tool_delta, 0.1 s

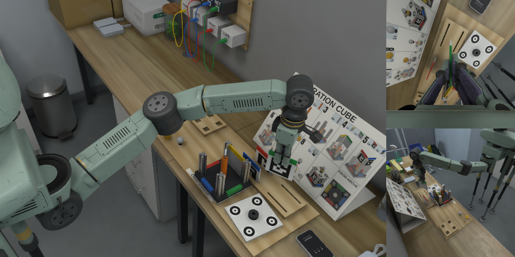R 272 795 727, 0 100 1, -53 1 -85, 3. Base. Camera 985, 1 68 73, 100 -1 0

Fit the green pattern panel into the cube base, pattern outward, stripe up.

R468515479499500466497 B500500500
